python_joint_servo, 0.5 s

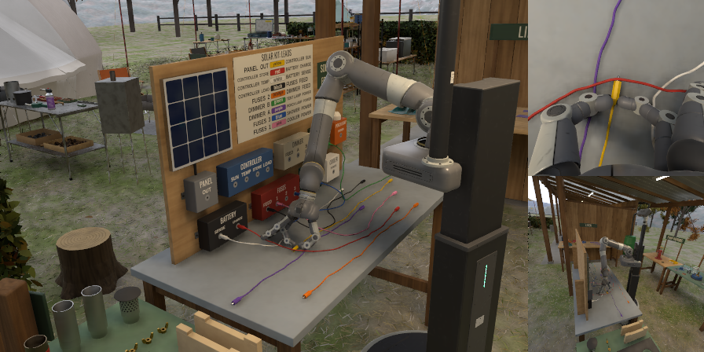R joints -12 65 28 117 -19 -1 10, 346 377 8, -15 41 -90, 84 53 10, 7, tips 0 -17 158, 30 121 161, 0 13 161, -30 125 157. Torso joints 897. Base. Camera -923 1364 851, 78 -53 -33, -57 -82 -4
arm.servo_j([-0.207, 1.143, 0.488, 2.033, -0.339, -0.023, 0.182])
arm.gripper.move(0.007)
arm.move_thumb(0.000, -0.017, 0.158)
arm.move_index(0.030, 0.121, 0.161)
arm.move_middle(0.000, 0.013, 0.161)
arm.move_ring(-0.030, 0.125, 0.157)
torso.move(0.897)
base.move(0.000, 0.000, 0.000)

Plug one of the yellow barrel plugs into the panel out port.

arm.servo_j([-0.208, 1.146, 0.487, 2.032, -0.338, -0.027, 0.182])
arm.gripper.move(0.000)
arm.move_thumb(0.000, -0.003, 0.150)
arm.move_index(0.030, 0.111, 0.168)
arm.move_middle(0.000, -0.010, 0.146)
arm.move_ring(-0.030, 0.114, 0.166)
